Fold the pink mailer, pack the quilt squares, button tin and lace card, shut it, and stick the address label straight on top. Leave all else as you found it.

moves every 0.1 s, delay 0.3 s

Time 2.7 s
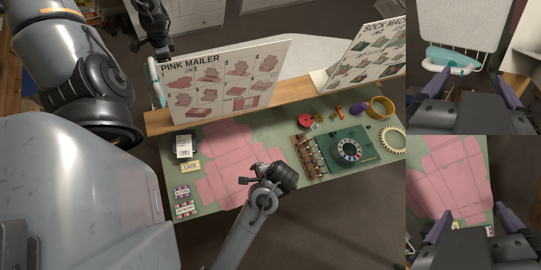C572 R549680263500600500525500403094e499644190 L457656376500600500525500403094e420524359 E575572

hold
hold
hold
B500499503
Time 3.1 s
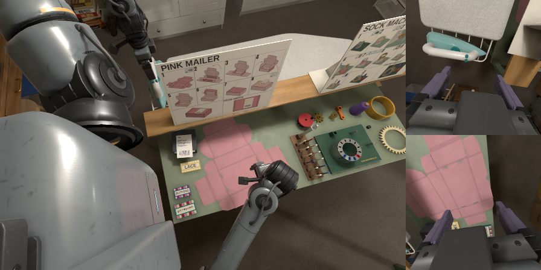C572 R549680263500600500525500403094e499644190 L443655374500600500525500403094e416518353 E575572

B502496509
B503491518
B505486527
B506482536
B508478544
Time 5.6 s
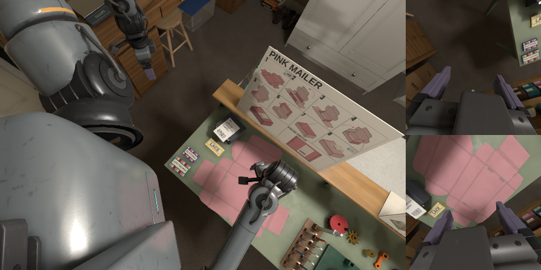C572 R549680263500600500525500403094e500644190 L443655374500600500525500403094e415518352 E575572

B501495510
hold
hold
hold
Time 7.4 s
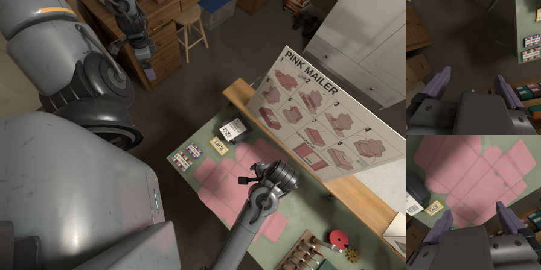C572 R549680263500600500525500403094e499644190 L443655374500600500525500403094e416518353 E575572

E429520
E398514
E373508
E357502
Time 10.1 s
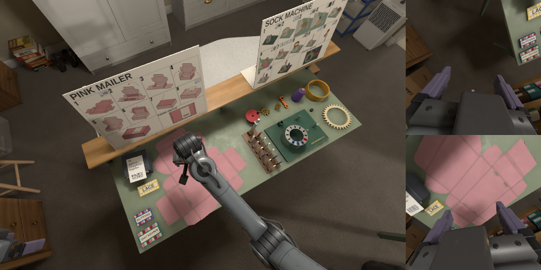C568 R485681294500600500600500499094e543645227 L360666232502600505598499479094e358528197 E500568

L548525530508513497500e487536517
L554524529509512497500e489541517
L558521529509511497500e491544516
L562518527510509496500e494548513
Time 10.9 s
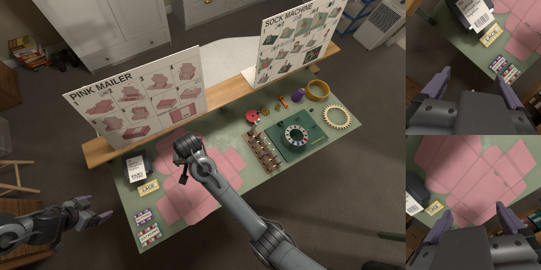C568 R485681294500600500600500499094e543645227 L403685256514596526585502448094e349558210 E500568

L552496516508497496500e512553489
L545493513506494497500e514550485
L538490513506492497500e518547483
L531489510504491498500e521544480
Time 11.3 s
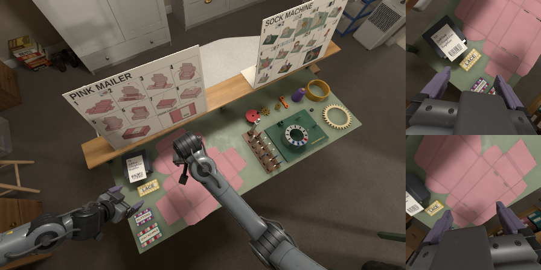C568 R485681294500600500600500499094e543645227 L432685265521589540585504448094e352587209 E500568

L523490507501489499500e523541477
L516491505500488499500e525536475
L510492502499488499500e526532473
L505493499497488500500e526528474
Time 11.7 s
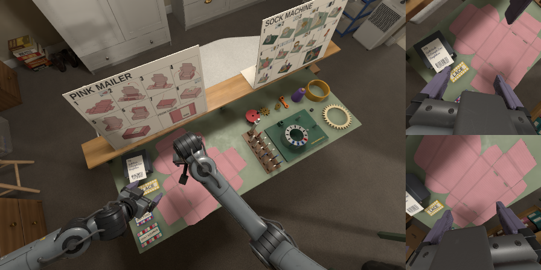C568 R485681294500600500600500499094e543645227 L446681270517586548592504461094e361608201 E500568

L501494497495488500500e526523475
L498496495495489500500e525518476
L496498493495490500500e522515478
L496499491494490500500e520512481
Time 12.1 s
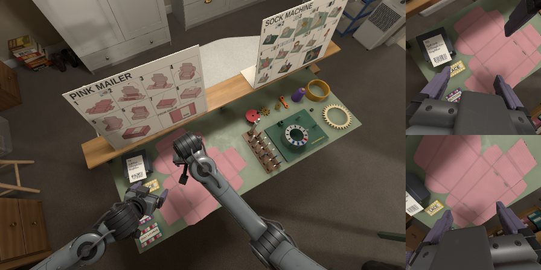C568 R485681294500600500600500499094e543645227 L449678269509588546598502478094e373620189 E500568

L494499493494492500500e517509485
L494499493495493500500e515506487
L497501492496494500500e511504490
L497500496497496500500e507503494
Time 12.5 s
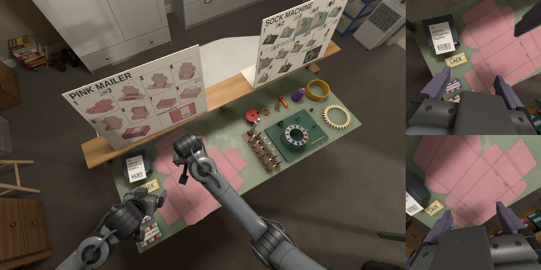C568 R485681294500600500600500499094e543645227 L447677266503592539600500493094e383626179 E500568

L497499497498498500500e506502496
Le502500498
hold
hold
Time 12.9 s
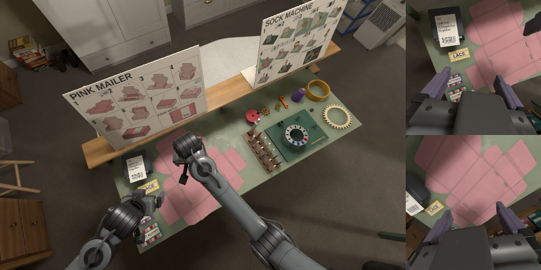C568 R485681294500600500600500499094e543645227 L446677263501594534600500499094e387627175 E500568

hold
R502502501500499500466 L500503500499499500463
R512513510500494500500 L500515503497494499500
R523525520500489500460 L501527505494489498460
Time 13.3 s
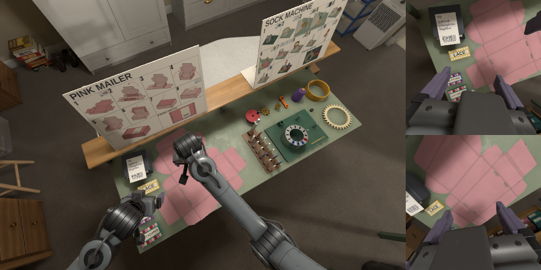C568 R485681294500600500600500499094e543645227 L446677263500594534600500499094e387627175 E500568

R527529524500487500460 L501532506493487498460
R526529524500486500460 L500533506493486498460
R525529524501486500463 L499533506493486498460
R527530524501487500462 L500533506493487497460
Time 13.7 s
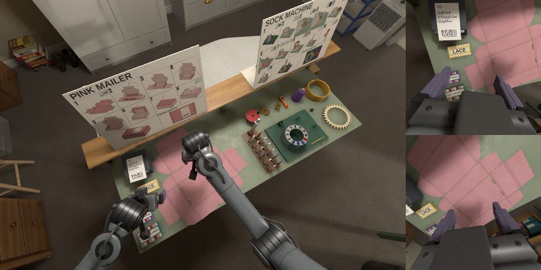C568 R492689300500600500599500511073e544645227 L446685265499596528599498511092e395632174 E500568

R527530523500487500500 L500532506493487497460
R526529523500486500478 L501532506493487498460
R526529524501486500500 L500532506493486498460
R526529524501487500500 L500532507493486498469
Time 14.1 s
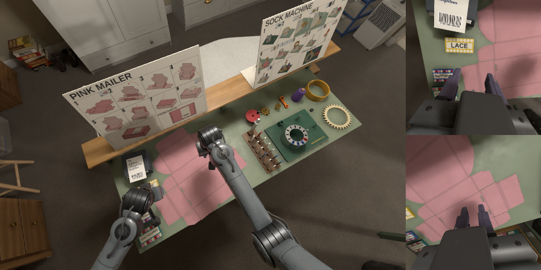C568 R505704312500600499594500534013e545644231 L446702268498599515594497534046e416640175 E500568

R527529523500487500500 L501532506493487498500
R524526522501488500500 L500529506493488498500
R515516514501492500500 L500518503496492499500
hold
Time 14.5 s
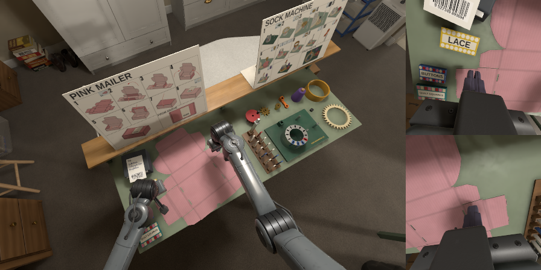C568 R516716321500600499586500551000e547642237 L446715270499600505586499551000e426644180 E500568

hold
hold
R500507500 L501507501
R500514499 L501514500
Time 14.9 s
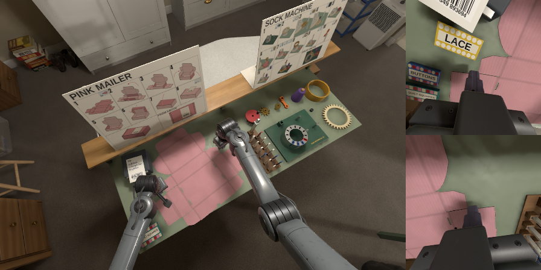C568 R521721326500600500581500559000e549639244 L446721271500600500581500559000e432646185 E500568

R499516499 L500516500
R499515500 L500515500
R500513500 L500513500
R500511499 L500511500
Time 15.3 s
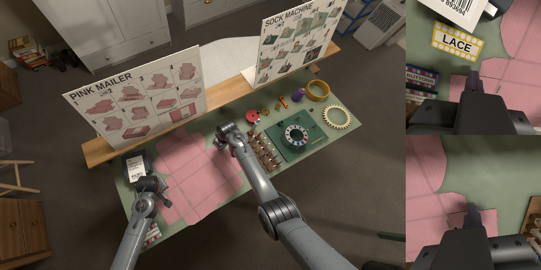C568 R521725325500600500581500559000e549639245 L447725271500600500581500559000e433646185 E500568

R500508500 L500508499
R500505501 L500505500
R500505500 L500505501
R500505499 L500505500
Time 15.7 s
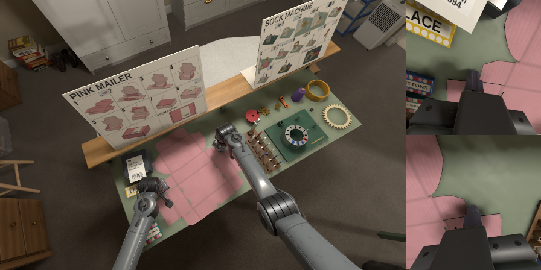C568 R521731325500600500581500559000e548637248 L447731271500600500581500559000e435646187 E500568

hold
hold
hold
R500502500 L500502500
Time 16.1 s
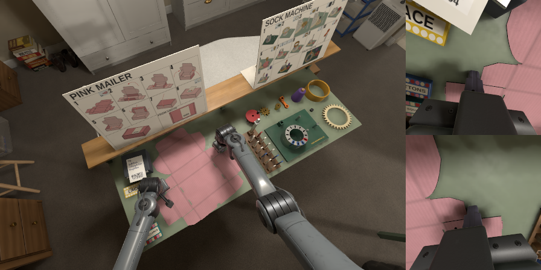C568 R521733325500600500581500559000e548636250 L447733271500600500581500559000e435646187 E500568

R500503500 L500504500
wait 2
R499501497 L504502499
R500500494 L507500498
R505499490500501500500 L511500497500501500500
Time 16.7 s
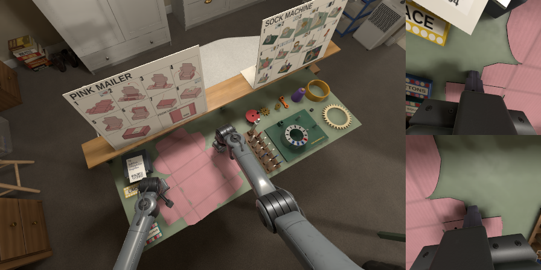C568 R521733325500600500581500559000e547636250 L447733271500600500581500559000e435646188 E500568

R513499488500502500500 L510500495500502500500
R516500485500503500500 L511500493500503500500
R519501482500504500500 L513500492500504500500
R521501481500504500500 L513500491500504500500
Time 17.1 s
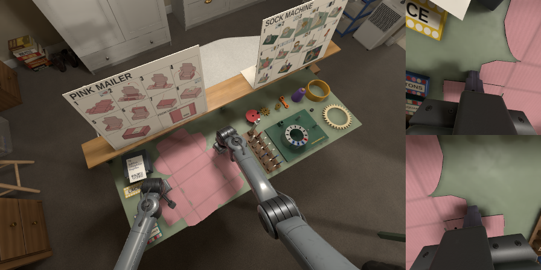C568 R522733322500600500581500558000e549638246 L450733270500600500581500558000e435646187 E500568

R521500481500504500500 L514500491500504499500
R521500482500504500500 L514500491500504499500
R521501481499504500500 L515500492500504500500
R521501481500504500500 L514500492500504500500
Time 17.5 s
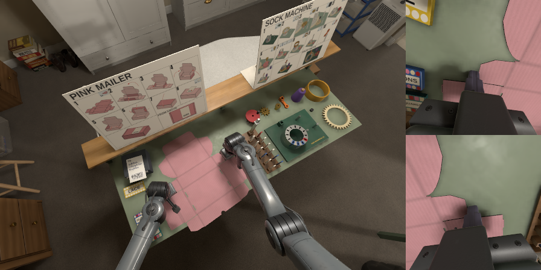C568 R531733314500600500585500553000e554643235 L455733267500600500585500553000e433646186 E500568

R519500482500504500500 L513500492500504500500
R516500484500503500500 L512500493500503500500
R513500488500502500500 L510500495500502500500
R509501492500502500500 L507500497500502500500
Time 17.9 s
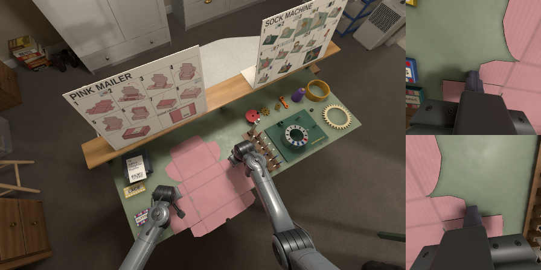C568 R541733305500600500588500547000e559647222 L462733262500600500588500547000e431646184 E500568

R505501495 L504500498
hold
R500500499
hold
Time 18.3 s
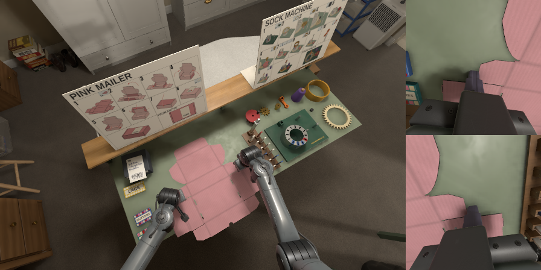C568 R545733301500600500589500545000e561648217 L465733261500600500589500545000e430646184 E500568

hold
R501489503 L497489500
R502479503501498500510 L494479500
R503482488508492501500 L494483506502499499500
R506489468516487501513 L497492512504499497500
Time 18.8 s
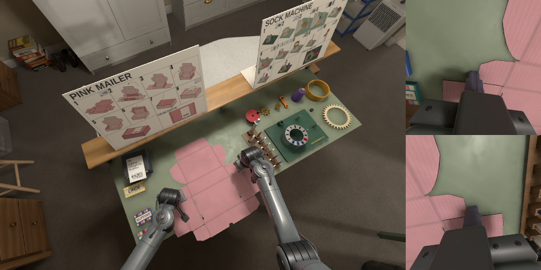C568 R546731301500600500589500545000e561648217 L465731261500600500589500545000e430645184 E500568

R508493457520484501500 L500496513505500496500
R506492459521483502517 L500495516505500497500
R504490461521482503500e548474441 L498494518505500497500
R504490460521482502505 L499495517505500497500
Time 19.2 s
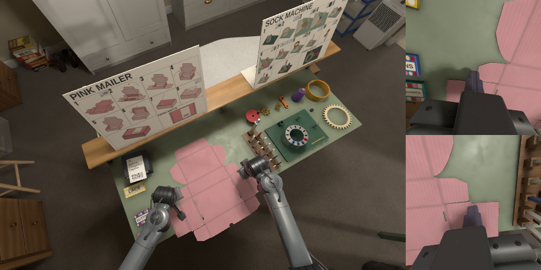C568 R548724290498598521580490559013e572647195 L463726265504600505589494545000e431645182 E500568

R504491458521483502500 L500496515505500497500
R504490458521483502500 L499495517506500497500e508500500
R504489458521483502500 L498494517506500497500e509500500
R503491460521484501500 L498495516505500497500e511500501
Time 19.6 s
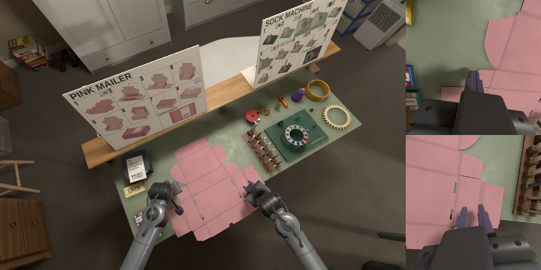C568 R549720272485587548563471572022e592633172 L463723273508599513588487545000e436645181 E500568

R500495463521486499500 L499496516505500496500e513499502
R495500466522487497503 L498497517506500497500e512499503
R489506471523489495500 L497497516505500497500e512500504
R486511474523491493500 L498497516505500497500
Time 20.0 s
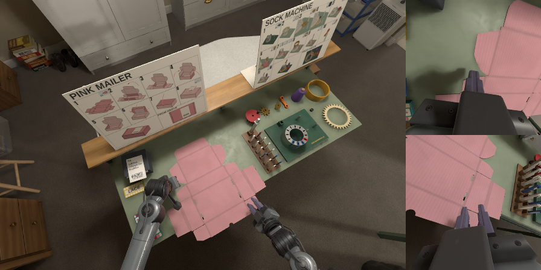C568 R550716254470568567545448573022e601619159 L462721280514597521588478543000e441645182 E500568

R483513477524492491500 L497497517506500497500
R481515478524493491503 L497498516506500496500
R480515478524493491500 L497499516505500496500
R480514478524493491500 L497500516505500497500e502502509
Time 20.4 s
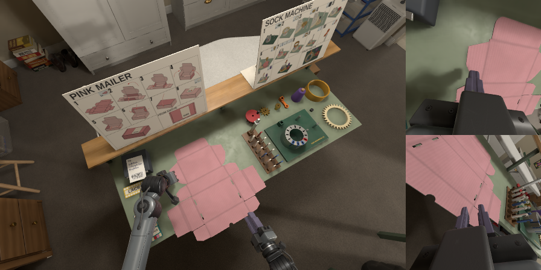C568 R544720242465545582528421555025e594622156 L461720287518594529586471541000e446645184 E500568

R480514478524493491500 L497500517506500497500e494503508
R479514479523493491500 L496500516506500497500e495503509
R479514485520494492500 L496500517506500496500
R480512496516496494500 L497501517506500496500
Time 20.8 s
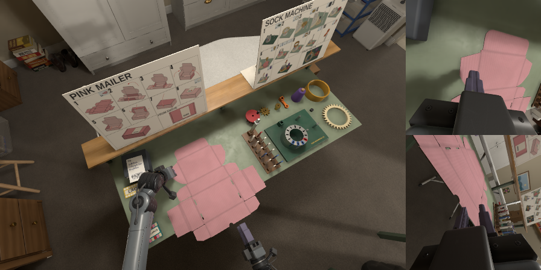C568 R535727232460518590510403524025e578633161 L460720294523590536585463538000e448645188 E500568

R480508514509498497500 L497501517505500497500
R481506528 L497502516505500497500
R484504534 L497502516506500496500
R484501533 L496501516506500496500
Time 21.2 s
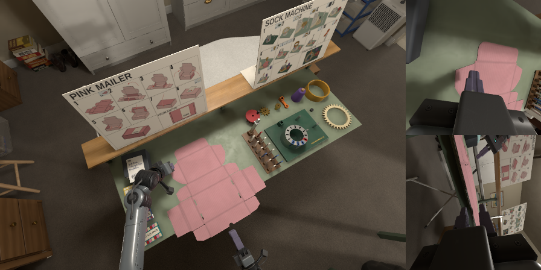C568 R527731229455501589500400501025e563642173 L459720301528586543583456535000e448646191 E500568

R484500532 L496501516506500496500
R485501529500499500475 L497502515505500497500
R491500518 L498501509503500498500
R497500506
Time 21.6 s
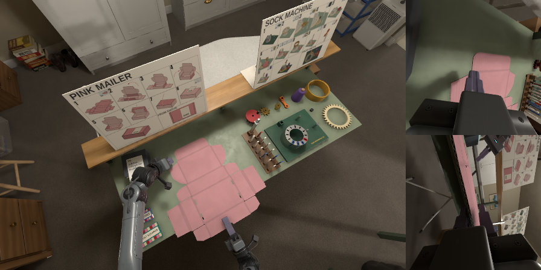C568 R518732246455500589500400500025e558646183 L457721309533579551579447530000e447647198 E500568

hold
hold
hold
hold
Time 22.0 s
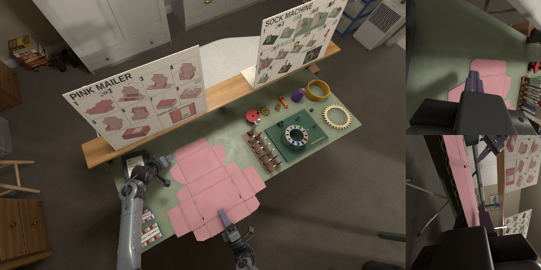C568 R516733250454500589500400500015e557646186 L457721311535577553578445529000e446647200 E500568

hold
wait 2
R501495500502500501500
R501490499504500502500
R501485499507501504500
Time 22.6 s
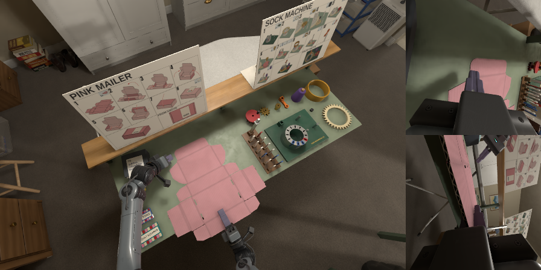C568 R516733250454500589500400500007e557646186 L457721312534577553578445529000e446647200 E500568

R500481499509501505500
R500480499510500505500
R502481498509500504500
R502484498508500504500 L505502503
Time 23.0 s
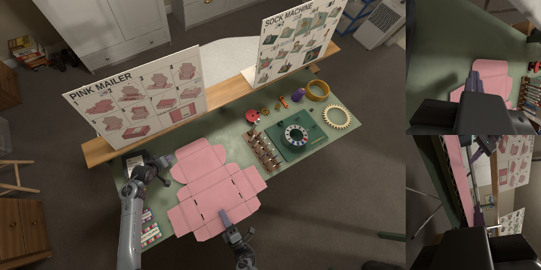C568 R516728250455491589504400492007e557646185 L457721312534577553578445529000e446647200 E500568

R501488498506500503500 L510504506
R501493499 L515502509
R500498499 L517498508
R500503500499500500500 L512491505
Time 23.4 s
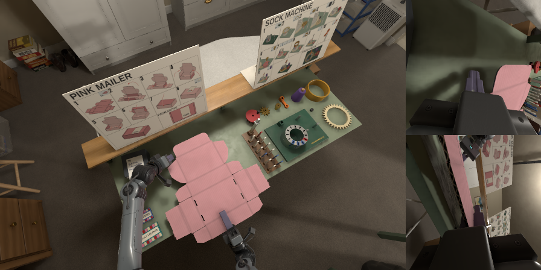C568 R517720249456478587510403480007e556646185 L458722312534577553578445529000e447647200 E500568

R499506502498500499500 L505483503e497500495
R498510502496500498500 L505472496e494500487
R498514502493499497500 L508462488499501498500e500498481
R499517502492499496500 L512459482499502495500e498498481
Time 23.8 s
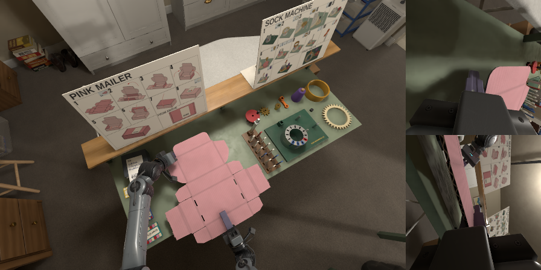C568 R517720249456478587510403480007e556646185 L464719315534577553578445529000e449647202 E500568

R499519502491498495500 L514459480498502493500e493499483
R497520502491498494500 L515461475498503493500e495498484
R499520500491499493500 L519463471498503492500e496497483
R500514500491498494500 L522468466497503492500e497496481
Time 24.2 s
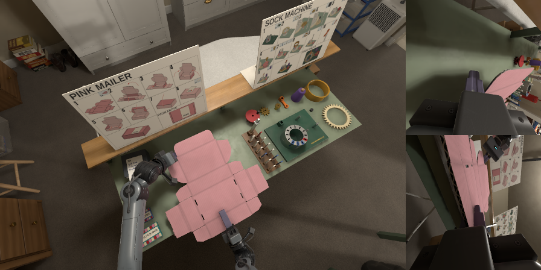C568 R516727250456489589506401491007e556646186 L468701308540576551576441529000e446647193 E500568

R499508499492498494500 L523470464498503492500e503494479
R500504497494498495500 L525474461498503491500e499493474
R499502498496498496500 L526479457498503492500e493491469
L526486455499502494500e501484460
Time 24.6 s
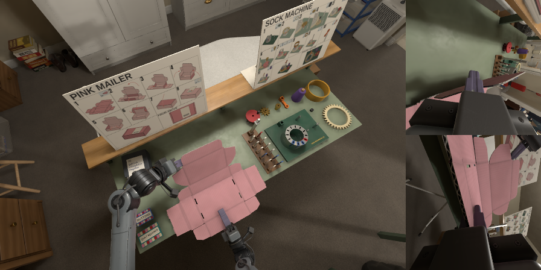C568 R516732251456502590501400502007e558646184 L477686293550573547570434528000e446645184 E500568

L527492454499502496500e509476453
L525502455e500473453
L523513459e498471456
L518529466
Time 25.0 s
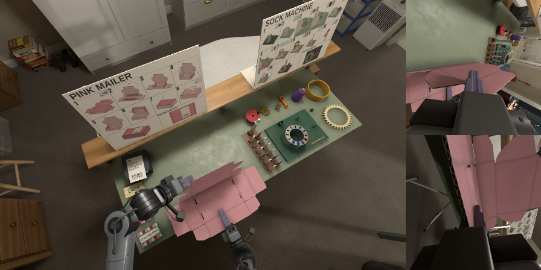C568 R516733250455505589499400506007e561645182 L488679274557569544565429527000e446637166 E500568

L514541476
L508545486
L502543493
L500532498
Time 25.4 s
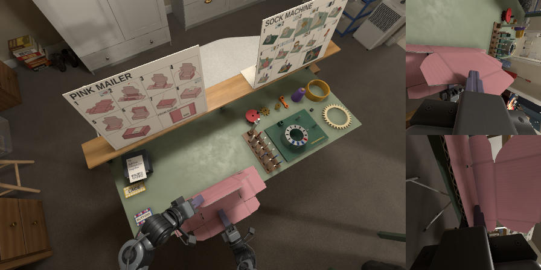C568 R516733250454507589497400506007e561645182 L496690259558569543565428527000e446628153 E500568

L497519501
L488505505
L477495509
L466490514500500500500
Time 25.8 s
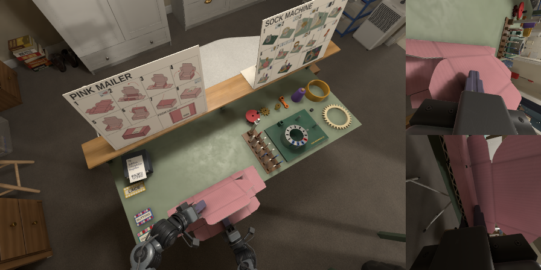C568 R516733250454507589497400506007e561645182 L497704257558569543565428527000e445630155 E500568

L458489519
L449495526
R500500500 L443505530
L450517522e471514527
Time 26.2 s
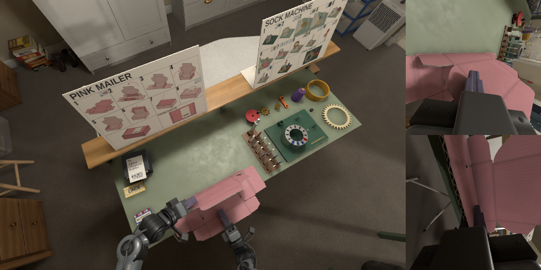C568 R516733250454507589497400506007e562645182 L482701264558569544564428527000e437634159 E500568

L464528508
L485536497
L501536494
L506523496
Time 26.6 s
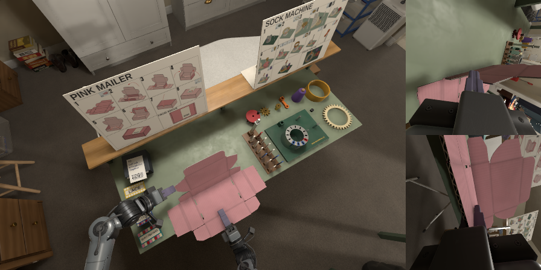C568 R516733251455506589497400506007e561645182 L463706273558569544564428527000e426639169 E500568

hold
hold
hold
L499508503
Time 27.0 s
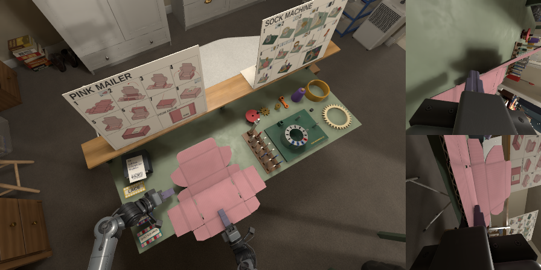C568 R516733250454506589497400506007e561645182 L462718271558569544564428527000e425641172 E500568

L500516506
L507517506500501500500
L514516503
L516511496497501501500
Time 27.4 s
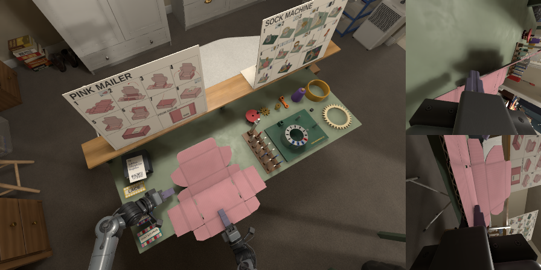C568 R516733250455506589497400506007e561645182 L461721272558569544564428527000e425642174 E500568

L514504487495501502500
L510500482497500503500
L509500478500499503500
L512497476501499505500
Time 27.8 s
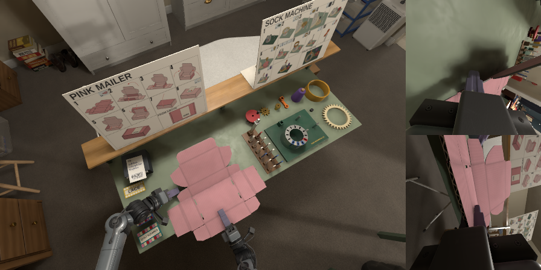C568 R516733250454506589497400506007e561645182 L467726272558570541566430528000e427643177 E500568

L516494477501500508500
L520491484502500510500
L522490491504500512500
L525492499504501514500
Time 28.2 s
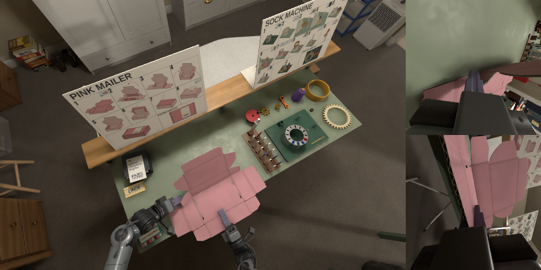C568 R516733250454506589497400506007e562645182 L473724261552575541571436529000e433637165 E500568

L525494506502501515500
L523496511502501515500
L521499513501502514500
L518503515500504513500e509511521
